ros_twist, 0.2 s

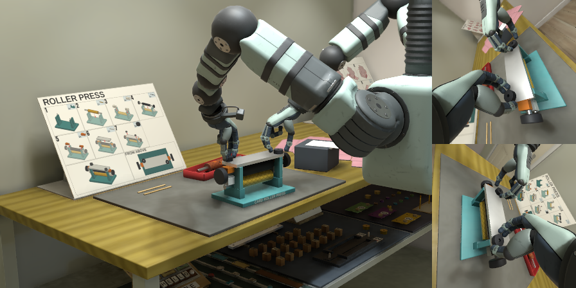R 461 -68 130, 0 0 -100, 80 61 0, 29, tips 13 19 104, 20 61 106, 6 61 105, -9 35 49. L 516 78 130, -1 1 -100, -32 95 1, 28, tips 12 -20 104, 21 -60 106, 5 -60 105, -8 -34 51. Base. Camera -460 1219 493, 65 -73 -22, -75 -66 -2

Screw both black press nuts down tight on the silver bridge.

right_twist: {linear: {x: 0.000, y: 0.001, z: 0.003}, angular: {x: 0.02, y: -0.02, z: 2.04}}
right_gripper: {position: 0.029}
right_thumb: {thumb_x: 0.000, thumb_y: 0.000, thumb_z: 0.000}
right_index: {index_x: 0.000, index_y: 0.000, index_z: 0.000}
right_middle: {middle_x: 0.000, middle_y: -0.006, middle_z: 0.000}
right_ring: {ring_x: 0.000, ring_y: -0.004, ring_z: 0.013}
left_twist: {linear: {x: -0.002, y: -0.001, z: 0.000}, angular: {x: 0.02, y: 0.00, z: 2.04}}
left_gripper: {position: 0.029}
left_thumb: {thumb_x: -0.001, thumb_y: 0.005, thumb_z: 0.000}
left_index: {index_x: -0.005, index_y: -0.003, index_z: 0.000}
left_middle: {middle_x: 0.000, middle_y: 0.000, middle_z: 0.000}
left_ring: {ring_x: 0.000, ring_y: -0.001, ring_z: 0.006}
cmd_vel: {linear: {x: 0.000, y: 0.000}, angular: {z: 0.00}}
